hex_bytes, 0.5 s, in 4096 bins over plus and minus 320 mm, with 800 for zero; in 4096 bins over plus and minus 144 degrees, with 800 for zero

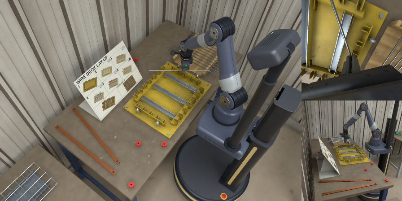R 218 1288 1160, 1 100 1, 1 -1 100, 5. Base. Camera 2220, 0 81 58, 100 0 0

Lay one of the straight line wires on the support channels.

A446F37FF80280262EFFF800800800
